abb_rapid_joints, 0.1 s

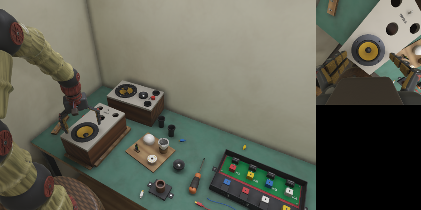R joints -36 -10 51 101 0 37 -17, 381 256 167, 1 1 -100, 80 -60 1, 132. Torso joints 274. Base. Camera -30 -477 954, 61 45 -65, 59 -81 0
MoveAbsJ [-36.1,-9.8,51.0,101.0,-0.1,37.0,-17.2], vmax, fine, tool0;
g_MoveTo 132.0;
Set_torso [274.1];
Set_base [0.0,0.0,0.0];

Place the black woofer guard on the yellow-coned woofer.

MoveAbsJ [-36.1,-10.3,50.2,101.0,-0.1,38.5,-17.1], vmax, fine, tool0;
Set_base [0.0,-0.1,0.0];
